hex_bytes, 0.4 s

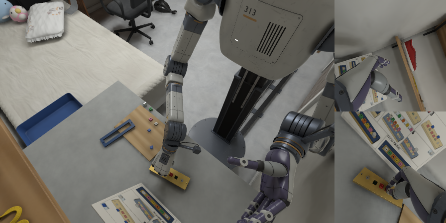R -28 826 206, 0 100 -1, -48 -1 -88, 0, tips 13 40 124, 17 49 125, 7 44 65, -10 42 58, -21 41 53. L 128 384 56, -97 -14 -18, -14 -26 96, 96, tips 15 12 123, 21 -106 124, 4 -106 125, -13 -107 122, -28 -104 102. Base. Camera 1642, -3 85 53, 100 3 0

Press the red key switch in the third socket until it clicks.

8877FE6F0800800800FFF800800800800800800800800800800800800800800800800800800800800800000800800800800800800800800800800800800800800800800800800
